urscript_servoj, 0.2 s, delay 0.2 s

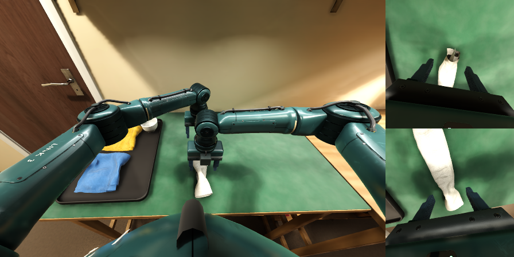R joints 85 23 -97 108 83 -83 -95, 384 -39 873, 0 0 -100, 0 -100 0, 76. L joints 81 0 -87 56 80 -88 -126, 546 -23 879, 1 1 -100, -1 -100 -1, 76. Torso joints 375. Base. Head 0 42. Camera 113 0 1309, 74 0 -67, 0 -100 0
servoj([1.4751, 0.4069, -1.6857, 1.8826, 1.4433, -1.4569, -1.6523]) # right
rq_move(79) # right
servoj([1.4170, 0.0051, -1.5149, 0.9689, 1.4030, -1.5306, -2.1924]) # left
rq_move(78) # left
set_torso([0.375])
set_base([0.000, 0.000, 0.0000])
set_head([-0.0008, 0.7313])

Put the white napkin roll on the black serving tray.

servoj([1.4705, 0.4021, -1.6877, 1.8814, 1.4379, -1.4531, -1.6482]) # right
servoj([1.4115, -0.0143, -1.5157, 0.9480, 1.3969, -1.5232, -2.1934]) # left
set_base([0.000, 0.000, 0.0001])
set_head([0.0014, 0.7317])
